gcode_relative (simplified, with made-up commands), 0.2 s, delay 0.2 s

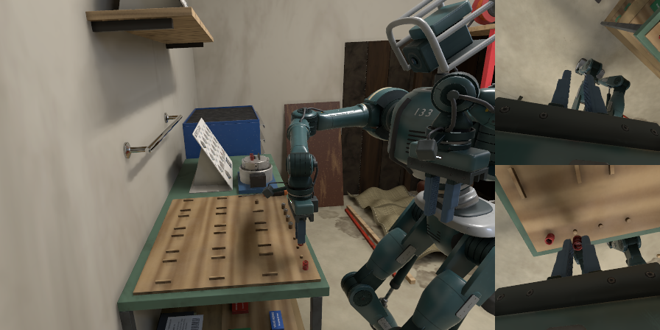R 460 74 74, -1 0 -100, -11 -99 1, 15. L 298 362 266, -1 0 -100, 30 -95 -1, 21. Base. Camera 703 823 536, -13 -94 -30, -99 16 -5

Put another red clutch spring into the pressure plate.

T1 G91 G1 X-0.7 Y-52.7 Z14.5 A0.1 B-0.3 C-1.1 S9.2
